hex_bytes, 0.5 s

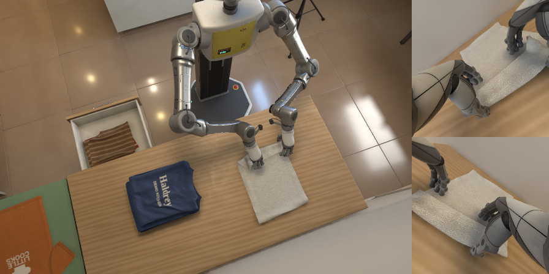R 282 1630 448, 8 100 3, 41 0 -91, 77, tips 11 4 134, 25 97 135, 7 97 135, -12 98 131. L 424 1630 511, -9 100 -2, -25 0 97, 67, tips 12 -9 134, 25 -93 135, 7 -93 135, -11 -93 132. Base. Camera 2459, 0 94 33, 100 0 0

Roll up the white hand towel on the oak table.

7FB7C284B80080080078881F8958008007528007FF76080080175A8007FC82F85980080080091981B7518007FF8A68007FF8AF80180189E800800800800
